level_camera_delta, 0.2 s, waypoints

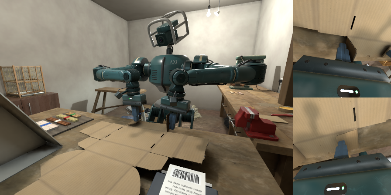R -54 251 625, 8 100 -5, -85 9 52, 0. L 106 249 532, -7 100 4, -85 -9 52, 0. Base. Camera 298, 0 23 97, 100 1 0

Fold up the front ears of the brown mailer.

R511518493499500498501 L487520508502500503501 B500500500
